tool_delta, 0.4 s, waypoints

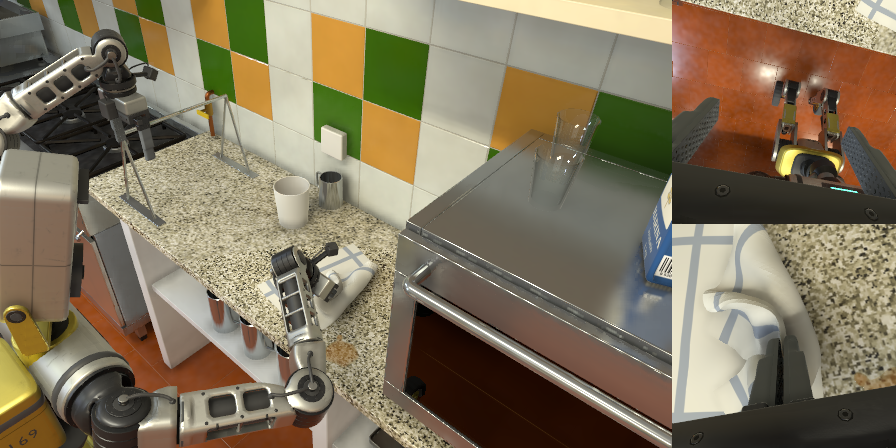R -11 894 901, 41 81 42, 71 1 -70, 2. L -435 542 993, 0 100 0, 74 0 -68, 110. Camera 1872, 0 61 80, 100 -1 0

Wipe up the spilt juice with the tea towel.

R443543489502502497502 L500500500500500500500
